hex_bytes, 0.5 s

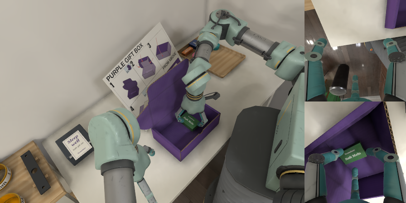R 69 742 517, -5 100 4, -30 2 -95, 65, tips 0 -41 146, 35 19 146, -35 19 146. L -112 562 208, 0 100 0, 45 0 89, 142, tips 0 82 147, 71 -41 147, -71 -41 147. Base. Camera 798, -10 76 64, 99 13 0

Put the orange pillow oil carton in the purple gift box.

9675793F28068099E08498007F37FF7FD80C7FF7F680D800800800800800800800000800800800800800800800800800800800800
